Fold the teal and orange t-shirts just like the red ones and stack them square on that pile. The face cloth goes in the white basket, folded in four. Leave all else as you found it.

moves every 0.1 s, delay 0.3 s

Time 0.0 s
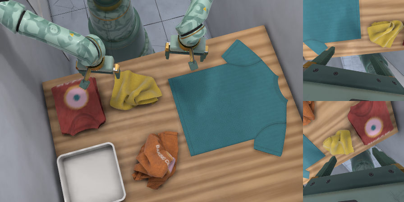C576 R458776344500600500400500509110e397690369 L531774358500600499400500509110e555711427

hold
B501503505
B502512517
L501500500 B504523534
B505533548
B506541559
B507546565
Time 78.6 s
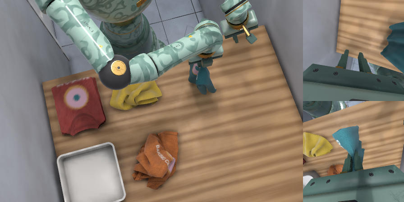C576 R546773353505600501597495522008e479703321 L584772376534594496408532479030e588710446

R500487500e500483504 L500486500e497484501
R500493501 L499494501e498492500
hold
hold
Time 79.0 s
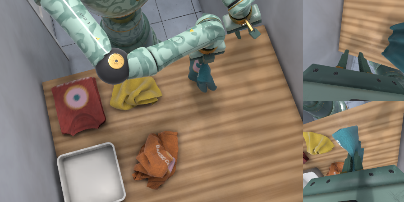C576 R546764353505600501597495522008e479694322 L584763376534594496408532478030e587701446

hold
R499499500501500501500
R499499500
R499499500500500500500 L500499500
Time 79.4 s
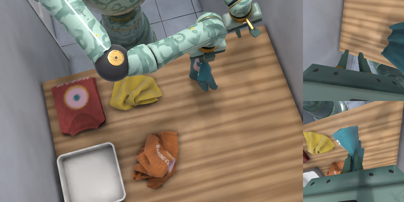C576 R546763353505600501597495522008e479692323 L584762376534594496408532479030e587700446

hold
hold
R500499501
hold
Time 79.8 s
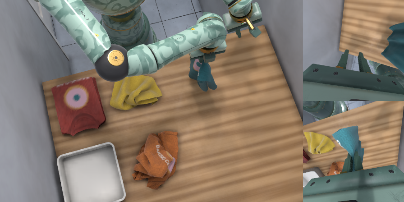C576 R546763353504600502597495522008e479692323 L584762376534594496408532478030e587699446

hold
hold
hold
hold
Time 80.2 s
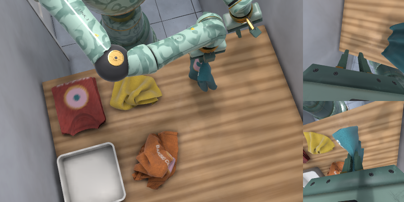C576 R546763353505600501597495522008e479692323 L584762376534594496408532478030e587699446

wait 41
B500500498
B501502489
B503505475
B504508461
B505510449
B506512438
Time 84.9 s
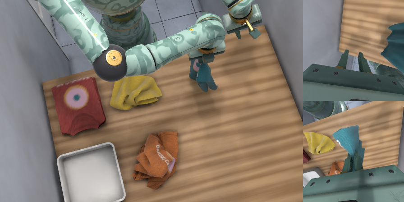C576 R545763352505600501598495521008e478692323 L583762375534594495407532480030e587699445

B508513429
B508514425
B509515422
B508515423
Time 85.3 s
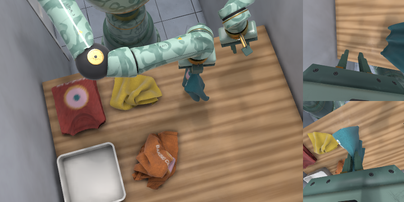C576 R537763342505600500600495504008e467692324 L578762358532594490405532495030e593699429

B508514428
B507513434
B506511443
B505508454
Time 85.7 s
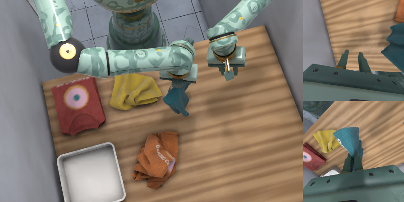C576 R523763331505600499598495482007e451692328 L566762337529594483407532516030e596699404

B503506468
B501503484
B500504491
B499510486
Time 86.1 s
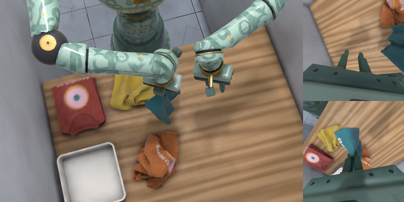C576 R511763325505600499594495468007e439692334 L555762325526594479410532530030e595699385

B497519473
B496529459
B496537448
R501499501 B495543439
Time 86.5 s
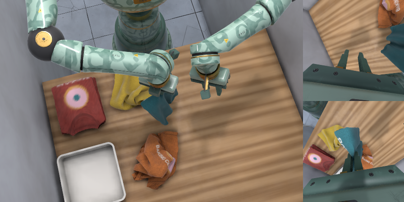C576 R509763325505600498593495464007e437692337 L553762323526594478412532534030e595699380

B495545434
B495547432
B495546433
B495543439
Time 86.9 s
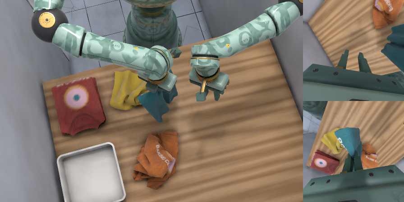C576 R508763328504600498586495450007e438692349 L551762319522594474418532547030e601699370

B496537447
B497529458
B498520471
B498510486
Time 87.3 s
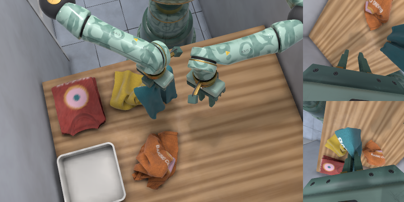C576 R506763331504600497577495436007e441692366 L547762315517594471427532560030e605699355

hold
hold
hold
hold
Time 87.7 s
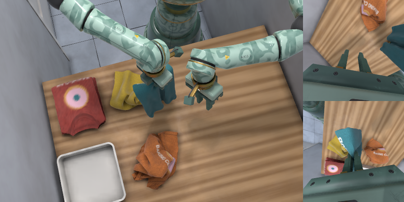C576 R506763333503600497571495429007e444692373 L545762313514594470432532566030e606699348

hold
hold
R496498500500496500500
R493498498500492500500
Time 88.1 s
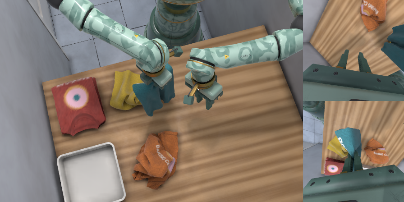C576 R506763333504600497571495429007e444692373 L545762313515594469432532566030e606699348

R489497496499487501500
R486496494499483501500
R484496494499482501500
R484496494500481501500
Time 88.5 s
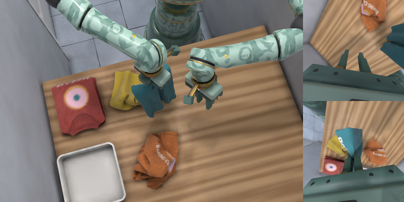C576 R504763332504600497576495435007e443692373 L545762313515594469432532566030e606699348

R484496494500481501500
R484496494499481501500
R483497494499481501500
R483497493499481501500
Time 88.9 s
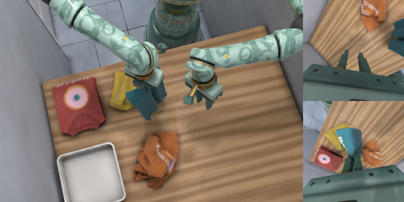C576 R498761330503600497589496455007e440688374 L545762313515594469432532566030e606699348

R483497493499482501500
R484497493499481501500
R484498493499481501500
R483498494500481501500
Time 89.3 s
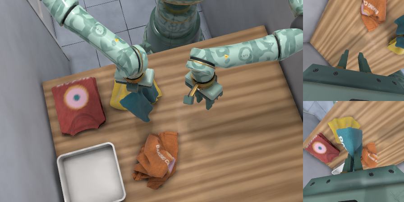C576 R490760327503600496599497484006e436686375 L545762313515594469432532566030e606699348

R483498494500481502500
R483497493499481501500
R483498493499481501500
R482498493499481501500
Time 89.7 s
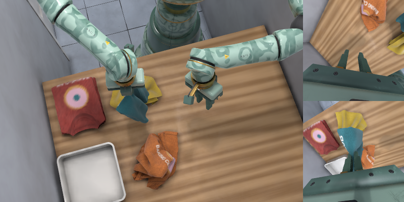C576 R483759324502600496599498511006e434683376 L545762313515594469432532566030e606699348

R483499493499481501500
R483499492499481501500
R482499492499481501500
R482498493499481501500
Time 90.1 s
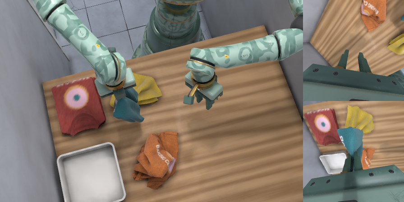C576 R476759321502600496593500538006e431681377 L545762313515594469432532566030e606699348

R482498493500481501500
R483499493500481502500
R482499492499481502500
R482500492499482501500
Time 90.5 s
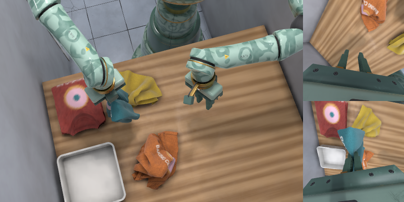C576 R469759318502600495579502561006e429680378 L545762313515594469432532566030e606699348

R482500492499481501500
R482500493498481501500
R481499492498481501500
R481500492499481501500
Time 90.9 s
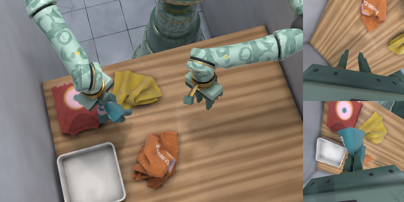C576 R461759314501600495560503580006e429680378 L545762313515594469432532566030e606699348

R481501491499481502500
R482501491498481502500
R482501491498481501500
R480501492499481501500
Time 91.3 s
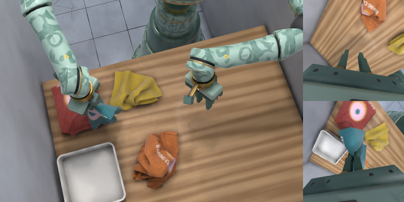C576 R453759311502600493535506593006e427680379 L545762313515594469432532566030e606699348

R480501491499481502500
R480502491498481502500
R481502491498481501500
R481502492499482501500
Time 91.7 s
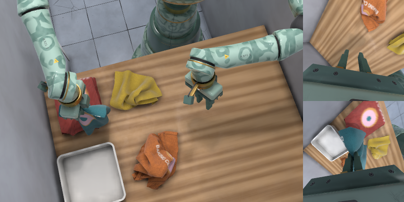C576 R445760307502600492509508599006e428681379 L545762313515594469432532566030e606699348

R484501493499485501500
R489501495499489501500
R495500497499494501500
hold
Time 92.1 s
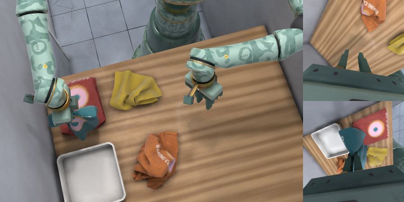C576 R437761304503600491482510598006e429683378 L545762313515594469432532566030e606699348

hold
hold
hold
hold
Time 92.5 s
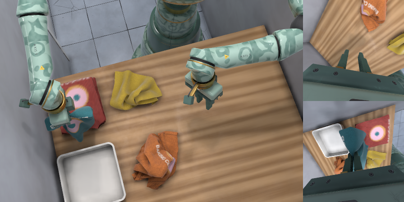C576 R435761302503599490475511596006e431684377 L545762313515594469432532566030e606699348

hold
R500499501500499500500
hold
hold
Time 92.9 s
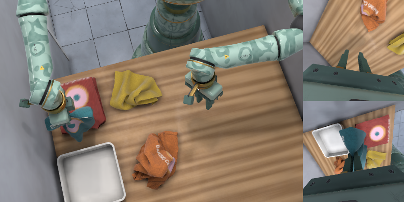C576 R435761302503599490475511596006e431684377 L545762313515594470432532566030e606699348

hold
hold
hold
hold
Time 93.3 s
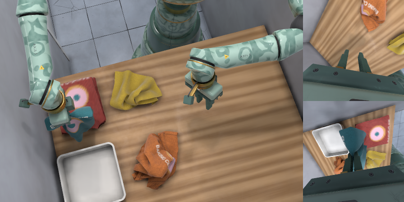C576 R435761302503599490474511596006e431684377 L545762313515594469432532566030e606699348

hold
hold
hold
hold
